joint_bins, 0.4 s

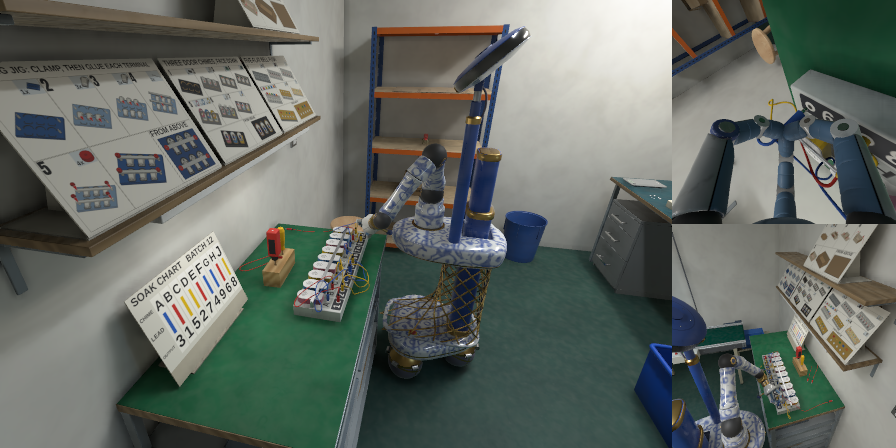R joints -93 40 -37 120 -31 62 22, 351 159 88, 41 -75 -52, 65 64 -41, 1, tips 0 -8 134, 7 4 130, -7 7 134. Torso joints 474. Base. Camera 78 1663 837, 24 -87 -43, -96 -27 0

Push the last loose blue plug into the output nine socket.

132 132 128 128 127 123 128 0 128 128 128 128 128 128 128 128 128 128 128 128 128
